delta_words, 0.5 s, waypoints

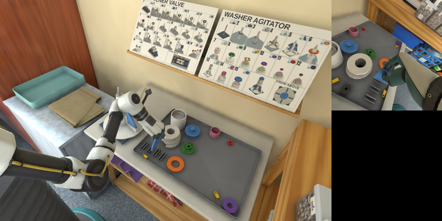R -14 677 556, 9 99 15, 86 0 -52, 2, tips 15 37 124, 24 54 125, 7 54 125, -10 42 57, -22 40 52. Base. Camera 820, 2 68 73, 100 -3 0

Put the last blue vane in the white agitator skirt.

R left 14 up 20 away 14 ccw 21 close 2t502518493i498492497m499491495r500501499l500500500 B500500500
